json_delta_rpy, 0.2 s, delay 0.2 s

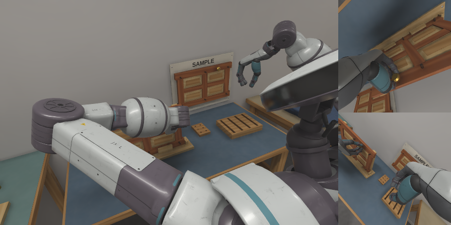R 626 -284 1236, 0 0 -100, 95 31 -1, 20, tips 21 38 154, 34 78 155, 9 78 155. L 783 120 1077, 100 0 0, 0 11 99, 14, tips 10 -42 150, 35 -79 154, 9 -74 153. Base. Camera -65 370 1610, 82 -28 -50, -37 -93 -9

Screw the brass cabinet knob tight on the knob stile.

{"left": {"grip": 0.00, "thumb": {"thumb_x": 2.4, "thumb_y": -6.9, "thumb_z": -3.3}, "index": {"index_x": -0.3, "index_y": 3.1, "index_z": -1.1}, "middle": {"middle_x": 0.0, "middle_y": 3.3, "middle_z": -1.4}}}
